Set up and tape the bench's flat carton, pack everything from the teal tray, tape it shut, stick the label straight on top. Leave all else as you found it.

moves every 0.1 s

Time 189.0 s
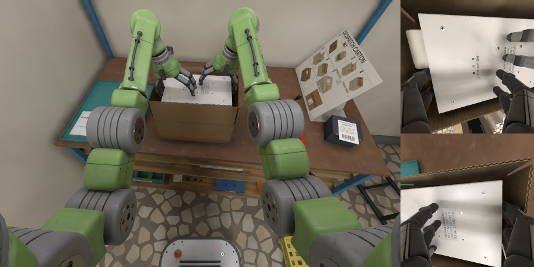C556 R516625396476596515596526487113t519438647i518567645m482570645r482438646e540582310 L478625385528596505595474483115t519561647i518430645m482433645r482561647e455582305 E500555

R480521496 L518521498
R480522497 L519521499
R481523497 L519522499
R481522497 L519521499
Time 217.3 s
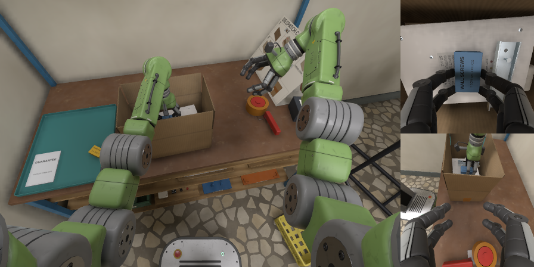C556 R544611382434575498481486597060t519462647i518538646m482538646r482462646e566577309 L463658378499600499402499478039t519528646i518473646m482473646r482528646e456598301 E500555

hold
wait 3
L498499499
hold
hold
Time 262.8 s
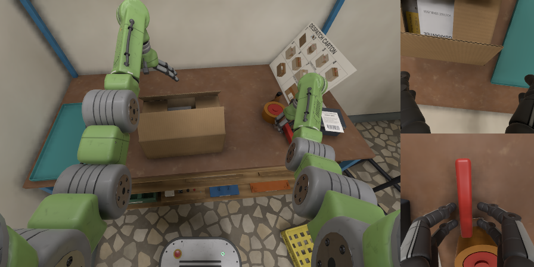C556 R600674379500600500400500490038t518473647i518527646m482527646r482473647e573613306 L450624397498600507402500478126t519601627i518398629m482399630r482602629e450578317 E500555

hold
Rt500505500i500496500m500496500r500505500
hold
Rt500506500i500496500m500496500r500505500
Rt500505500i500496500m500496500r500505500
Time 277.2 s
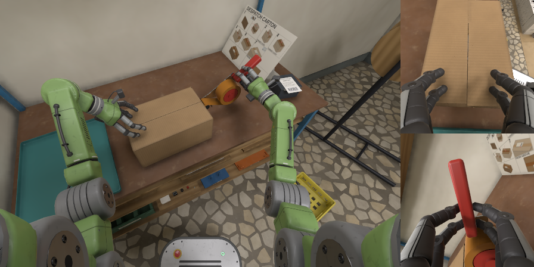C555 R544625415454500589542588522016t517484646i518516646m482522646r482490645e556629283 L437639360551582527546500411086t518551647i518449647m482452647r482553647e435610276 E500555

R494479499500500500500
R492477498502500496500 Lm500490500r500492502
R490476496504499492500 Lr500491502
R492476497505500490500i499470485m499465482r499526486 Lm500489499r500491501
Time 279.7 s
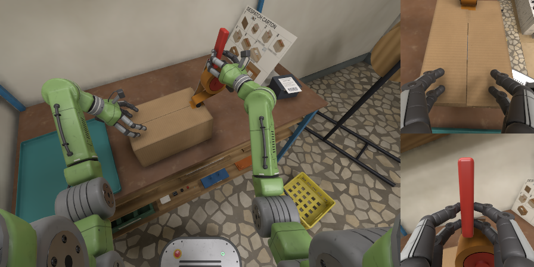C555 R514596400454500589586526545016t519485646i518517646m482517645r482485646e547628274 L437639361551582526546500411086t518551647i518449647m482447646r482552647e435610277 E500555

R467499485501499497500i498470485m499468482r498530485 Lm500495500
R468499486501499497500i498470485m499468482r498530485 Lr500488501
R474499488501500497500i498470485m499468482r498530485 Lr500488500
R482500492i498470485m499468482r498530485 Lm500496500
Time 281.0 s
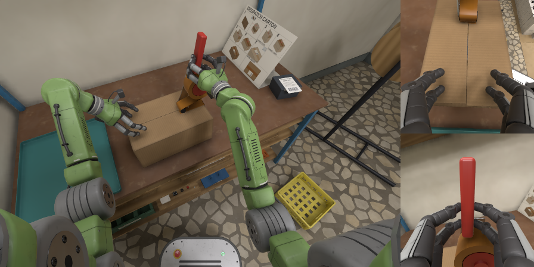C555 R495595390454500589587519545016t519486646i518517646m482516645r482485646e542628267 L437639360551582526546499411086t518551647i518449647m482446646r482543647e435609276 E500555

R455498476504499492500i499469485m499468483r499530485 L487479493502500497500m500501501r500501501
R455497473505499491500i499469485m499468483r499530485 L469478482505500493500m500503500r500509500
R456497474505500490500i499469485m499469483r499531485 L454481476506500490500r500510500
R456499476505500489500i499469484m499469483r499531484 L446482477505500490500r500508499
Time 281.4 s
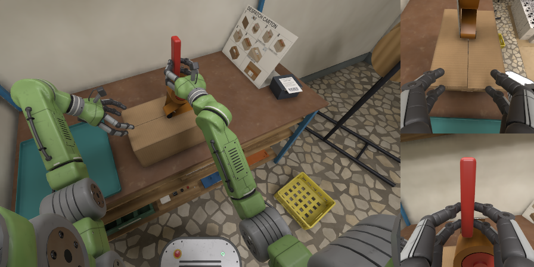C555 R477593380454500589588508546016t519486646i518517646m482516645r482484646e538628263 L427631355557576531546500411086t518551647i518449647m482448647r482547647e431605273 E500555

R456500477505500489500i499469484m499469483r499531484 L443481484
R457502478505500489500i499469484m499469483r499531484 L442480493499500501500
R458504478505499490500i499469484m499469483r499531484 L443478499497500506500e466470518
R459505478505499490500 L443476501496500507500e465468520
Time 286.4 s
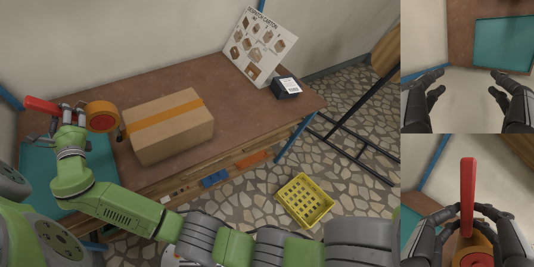C555 R400604339454501589569438536016t520485646i518516646m482514645r482483647e501621259 L329563347489595530544532416086t518551647i518449647m482449647r482551647e389544289 E500555

R485512489508500485500i499470485m499471484r499533483e487494498 L494488497501499505500
R483516488509500482500e485493497
R484519489510500482500i499470485m499472484r499532483e486493498
R487518491509500483500 L502499498500500501500
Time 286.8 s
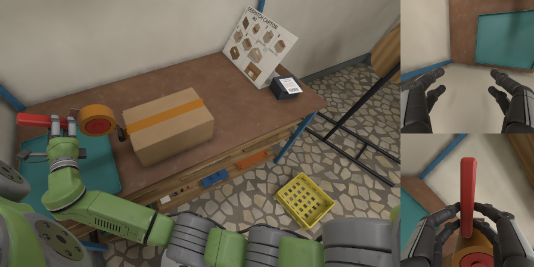C555 R393612335454500589551418526016t520485646i518516646m482514645r482483647e497619258 L326561346485594530544534417086t518551647i518449647m482449647r482551647e389544289 E500555

R492516493507500486500 L503499498
R498510496506500489500
R502505498504500492500
R503500500504500492500
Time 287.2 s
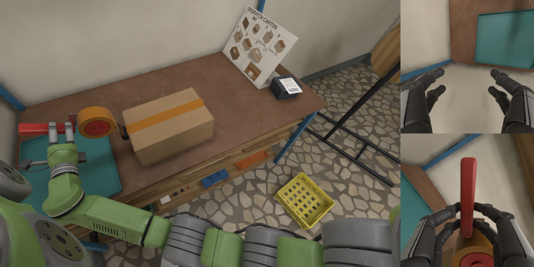C555 R391616334455500589540411521016t520485646i518516646m482514645r482483647e495618257 L327561347484594530543534417086t518551647i518449647m482449647r482551647e389544289 E500555

R504499500505500491500
R504501500505500491500
R504507501504500492500t499523488i499470485m499474486r499534483
R504513501
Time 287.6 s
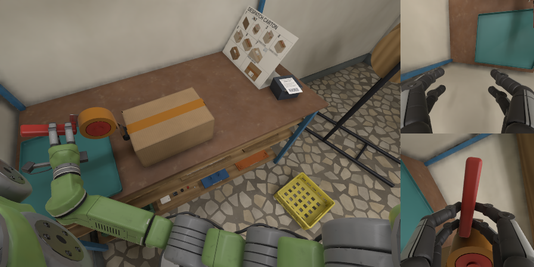C555 R392619334454500589531406517016t520486645i518518646m482512644r482480647e496619258 L327561347484594530543534417086t518551647i518449647m482449647r482551647e389544289 E500555

R504518501
R504516501
Rm500476487
hold
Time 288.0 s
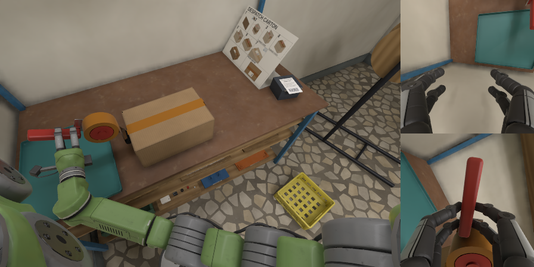C555 R392624334454500589532407517016t520486645i518518646m482512644r482480647e496620258 L327561347484594530543534417086t518551647i518449647m482449647r482551647e389544289 E500555

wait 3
L503498498
L504498498
Rt498522489m500477488r500536482
hold
hold
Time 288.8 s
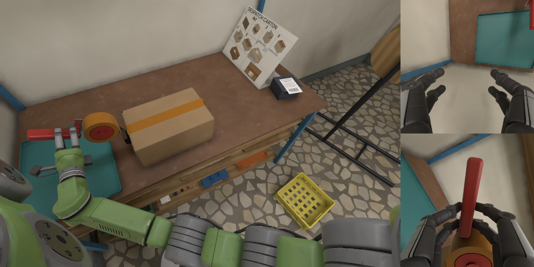C555 R392624334454500589532407517016t520486645i518518646m482512645r482480647e496620258 L327561347484594530543534417086t518551647i518449647m482449647r482551647e389544289 E500555

R508498502500500500500
R513495505498500504500
R519488509496501509500
R523480511494501513500
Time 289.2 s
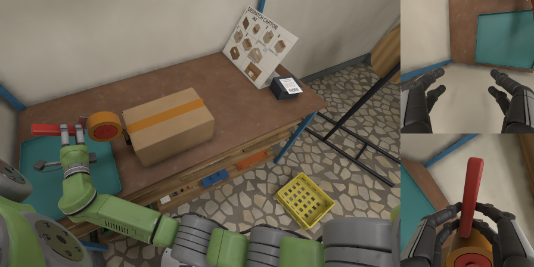C555 R396621337454500589542412522016t520487645i518518646m482512645r482480647e499622258 L327561347484594530543534417086t518551647i518449647m482449647r482551647e389544289 E500555

R527477512493501515500
R527479512493501514500
R520485509496501509500
R512491505499500504500
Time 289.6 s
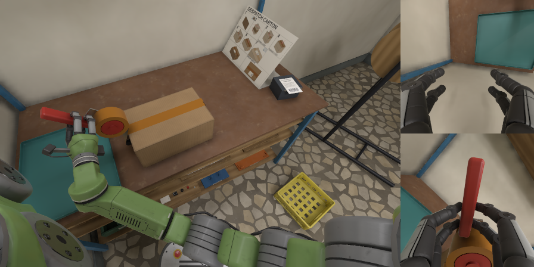C555 R404614340454500589559425531016t520487645i518518646m482512645r482480647e505625259 L327561347484594530543534417086t518551647i518449647m482449647r482551647e389544289 E500555

Ri501468484m501477488r501537481
R504498501501501498500
hold
hold
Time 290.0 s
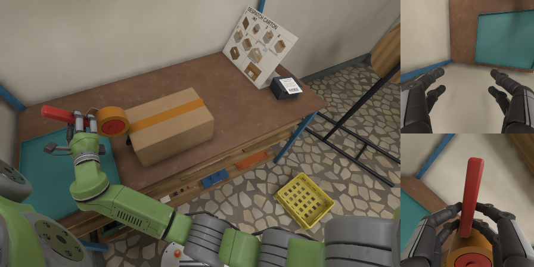C555 R404614341454500589560426531016t520487645i518518646m482512645r482480647e506625259 L327561347484594530543534417086t518551647i518449647m482449647r482551647e389544289 E500555

R493499495501500499500i501468484m501477489r501537481
R484497490499500502500
R483484489498500504500i501468484m501476488r501536481
R490469493497500506500i501467483m501473486r501536480
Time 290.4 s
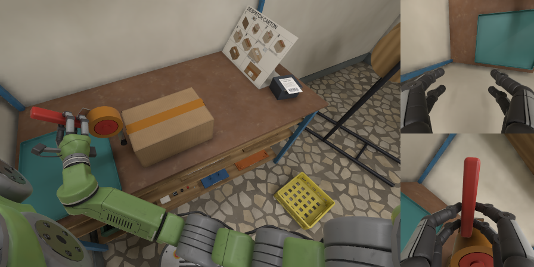C555 R399611338454501589564430533016t519486646i518518646m482515646r482483647e501623258 L327561346484594530543534417086t518551647i518449647m482449647r482551647e389544289 E500555

R501455498497500506500i501468483m501473486r501535480
R511450503497500506500i501468484m501473486r501535481
R522454509497500507500i501468483m501473486r501535480
R530459514496500509500i501467483m501473486r501534481
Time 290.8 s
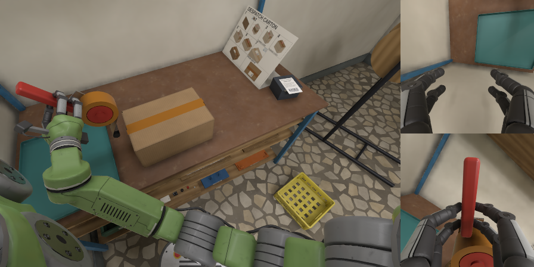C555 R404592341454500589571440537016t519486646i518518646m482515646r482483646e501619260 L327561346484594530543534417086t518551647i518449647m482449647r482551647e389544289 E500555

R536463517495500511500i501468483m501473486r501534481
R537464517495500511500i501468484m501473486r501534481
R532470514496501509500i501468484m502473486r501535481
R524477510497501507500i501467483m502473486r501535480
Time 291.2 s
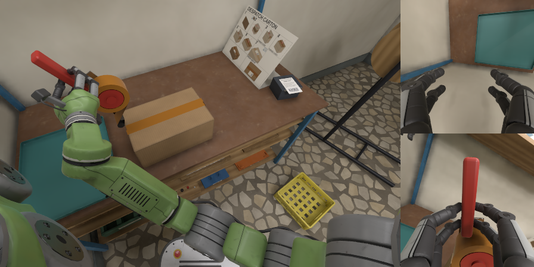C555 R417580347454500589579454541016t519486646i518518646m482515646r482483646e506619262 L327561346484594530543534417086t518551647i518449647m482449647r482551647e389544289 E500555

R514487505i502467484m502473486r501535481
Ri502467484m502473486r502535481
Ri502467484m502472486r502535481
Ri502467483m502472486r502535481
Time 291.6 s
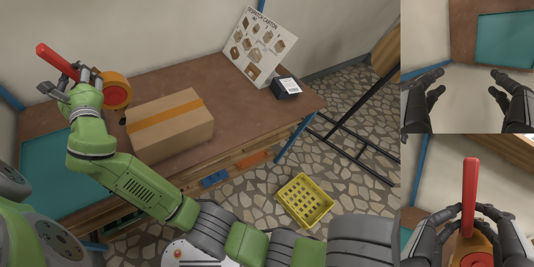C555 R419578348454500589580456541016t519486646i518518646m482515646r482483646e507618263 L327561346484594530543534417086t518551647i518449647m482449647r482551647e389544289 E500555

R501498499500500500500i502467483m502472486r502535481
Ri502467483m502472486r502535481
Ri502467483m502472486r502535481 B500497504
Ri502467483m502472486r502535481 B500487515
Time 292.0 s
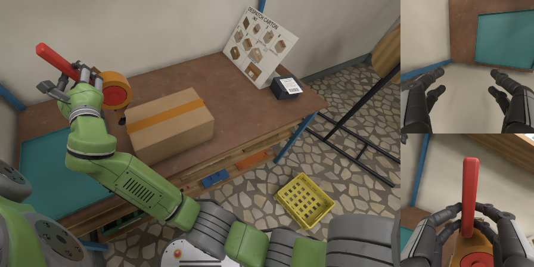C555 R419578349454500589580456541016t519486646i518518646m482515646r482483646e507618263 L327561346484594530543534417086t518551647i518449647m482449647r482551647e389544289 E500555

Ri502467483m502472486r502535481 B501473531
Ri502467483m502472486r502535481 B503460547
R508496497i502467483m502472486r502535481 B504449559
Ri502467483m502472486r502535481 B504440568
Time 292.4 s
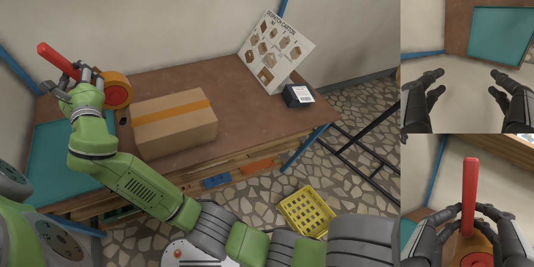C555 R420578348454500589580456541016t519486646i518518646m482515646r482483646e507619263 L328561346484594530543534417086t518551647i518449647m482449647r482551647e389544292 E500555

Rt499521489i502467483m502472486r502535481 B505436574
Ri502467483m502472486r502535481 L502500498 B506436575
Ri502467483m502472486r502535481 B506439571
Ri502467483m502472486r502535481 B504446563
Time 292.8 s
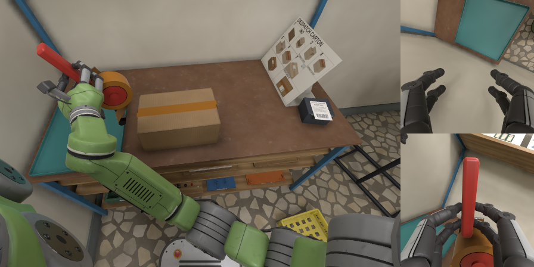C555 R419578349454500589580456541016t519486646i518518646m482515646r482483646e504618264 L327560347484594530543534417086t518551647i518449647m482449647r482551647e387544292 E500555

Ri502467483m502473486r502535481 B503456552
Ri502467483m502472486r502535481 B502468538
Ri502467483m502473486r502535481 B501482521
Ri502467483m502472486r502535481
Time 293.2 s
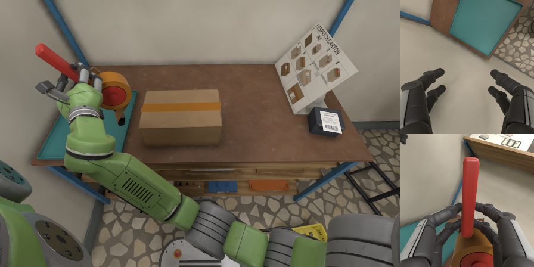C555 R418578349454500589580456541016t519486646i518518646m482515646r482483646e505618264 L326560346484594531543535417086t518551647i518449647m482449647r482551647e387545289 E500555

Ri502467483m502472486r502535481
Ri502467483m502472486r502534481
Ri502467483m502472486r502534481
Ri502467483m502472486r502535481
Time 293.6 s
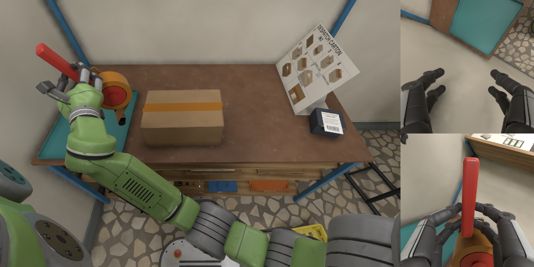C555 R419578348454500589580456541016t519486646i518518646m482515646r482483646e508618263 L327561346484594530543534417086t518551647i518449647m482449647r482551647e390544288 E500555

Ri502467483m502472486r502535481
Ri502467483m502472486r502535481
Ri502467483m502472486r502535481
Ri502467483m502472486r502534481
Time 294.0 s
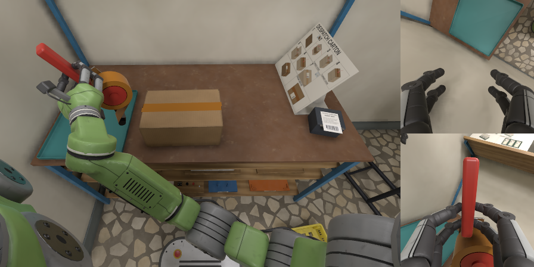C555 R419578349454500589580456541016t519486646i518518646m482515646r482483646e507618264 L327561346484594530543534417086t518551647i518449647m482449647r482551647e389544289 E500555

Ri502467483m502472486r502535481
R504499499501499499500i502467483m502472486r502535481 L504499499t500499500i500501500m500501500r500499500
R517500501501496495500i502467483m502472486r502535481 L512503501500501499500t500495500i500504500m500504500r500495500
R532502505501493491500i502467483m502472486r502535481 L522508505501503498500t500497500i500501500m500501500r500498500
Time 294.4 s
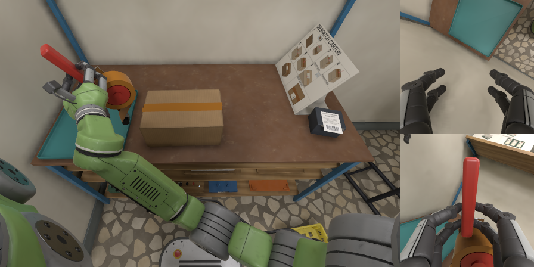C555 R421578349452501588578454543016t519486646i518518646m482515646r482483646e510619264 L328562347485594530543534416084t518550647i518450647m482450647r482550647e390545289 E500555

R548505509501488486500i502467483m502473486r502534481 L532515510501504496500t500497500i500503500m500504500r500495500
R559508511501485483500i502467483m502473486r502534482 L539520513501505494500t500492500i500513500m500513500r500487500
R564510512501483481500i502467483m502473486r502534482 L542522513500506493500t500499500i500503500m500503500r500498500
R563511512501483481500i502467483m502472486r502534481 L543522513500506493500t500495499i500509499m500510499r500490499
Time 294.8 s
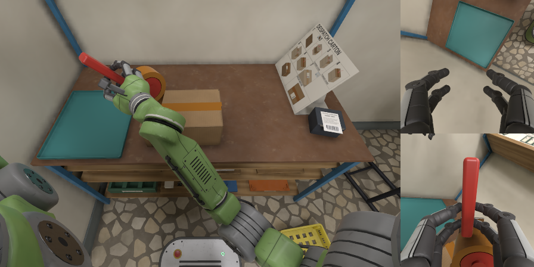C555 R445583354436514575553438557016t519486646i518518646m482515646r482483646e526622263 L344570353494594532539532414070t518544647i518458647m482458647r482542647e395552289 E500555

R562513511501483481500i502467483m502473486r502534481 L543522512500506493500t500503500i500498500m500498500r500503500
R561515511501483481500i502467483m502473486r502534481 L543523511500506493500t500499500i500504500m500504500r500497500e517518503
R562516511502483481500i502467483m502473486r502534481 L543522511500506493500t500499500i500498500m500498500r500503500e517517503
R562517512502483480500i502467483m502472486r502534481 L543522510499505493500t500497500i500501500m500501500r500499500e517517502
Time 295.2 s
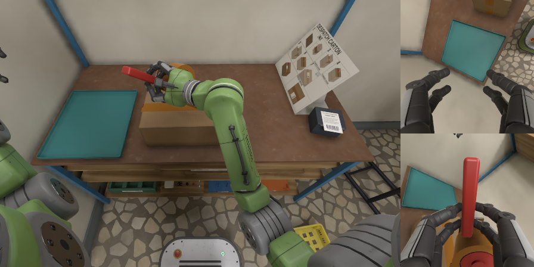C555 R469590358425531559521427565016t519486645i518518646m482515646r482483646e538621266 L361579358505594533535529411068t518543647i518459647m482459647r482541646e403559290 E500555

R561517512501483480500i502467483m502473486r502534481 L544521510499505493500i500504500m500504500r500496500
R561518512501483481500i502467483m502473486r502534481e517487526 L544521510499506493500t500494500i500512499m500511499r500488499
R561520512501484481500i502467483m502472486r502534481 L544521509499506492500t500499500i500501500m500501500r500499500
R561520512501484481500i502467483m502472486r502534481 L543522508499506492500t500491499i500510498m500510498r500490499
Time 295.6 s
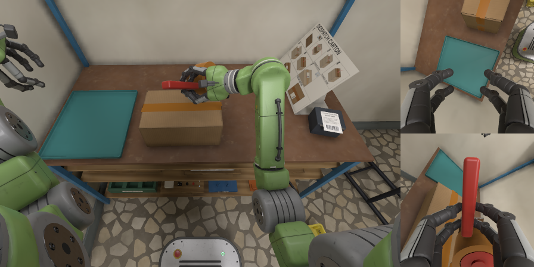C555 R493599363424549542487425565016t519486645i518518646m482515646r482483646e546616274 L379588362516594531531525408058t518539647i518465647m482465646r482535646e411566290 E500555

R560520512501484480500i502467483m502472486r502534481 L543521507499506493500t500497500i500498500m500498500r500502500
R560521511501484480500i502467483m502472485r502535480 L543521507498506493500t500498500i500501500m500501500r500499500e515517504
R560522511501484480500i502468483m502472485r502535480e510487516 L544519506498506493500t500499501m500498501r500502501e514517505
R559523512501484481500i502467483m502472485r502535480 L543520505498506493500t500497500i500502500m500502500r500499500
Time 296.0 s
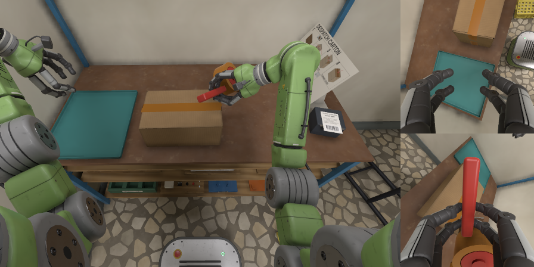C555 R517609367431567526455431557016t519487645i518518646m482515646r482484646e553609284 L396597365527592527525521405052t518534647i518466646m482466646r482534647e417573290 E500555

R559523512501483481500i502467483m502472485r502535480 L542520504498505493500i500505500m500505500r500495500
R559522512501484481500i502468483m502472485r502535480 L541519504498505493500t500491498i500514497m500514497r500486497
R558524511502485481500i502467483m502472485r502534480 L541519504497505493500t500499500i500501500m500501500r500499500
R557524510502485481500i502467483m502472485r502534480 L541518503497506494500t500492499i500509499m500508499r500492499
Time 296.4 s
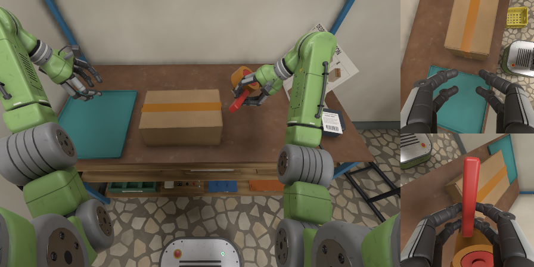C555 R540619372445582512428445542016t519487645i518518646m482515646r482484646e560600294 L413606368537590522520515403039t518529646i518474646m482474645r482526645e423577290 E500555

R556525510502484481500i502467483m502472485r502534480 L541519502497506494500t500500501i500497502m500497502r500503502
R556525510502485481500i502467483m502472485r502534481e508494514 L540518502497505493500t500497500i500505500m500505500r500495500e512514504
R556526510502485481500i502467483m502472485r502534481e511478514 L539518501497505493500t500500501i500498501m500499501r500501501
R556527509502485481500i502467483m502471485r502534481e511483515 L538518501497505494500t500496500i500506499m500506499r500494499
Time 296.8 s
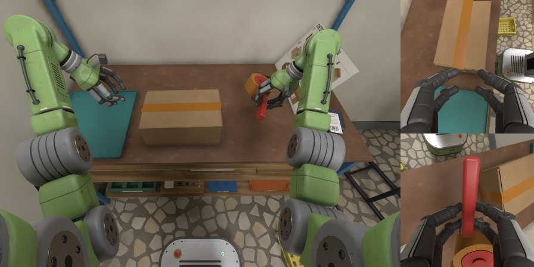C556 R563632376464593502409465524015t519487645i518518646m482516646r482484646e565595301 L430614368546588515514509401034t518526647i518476646m482476646r482524646e429583291 E500555

R555526509503484481500i502468484m502471485r502534481e511497516 L538517500497505494500t500499500i500500501m500500501r500499500e507505504
R554531508503485482500t499520490i502467483m502471484r502534481 L538520499496505494500t500496499i500506499m500505499r500495499
R553529510503486482500i502468484m502470484r502534481 L537516500496506494500t500490497i500514496m500514496r500486496
R551530509503487483500i502467483m502470483r502533481 L535516499496505494500t500497500i500501500m500502500r500499500
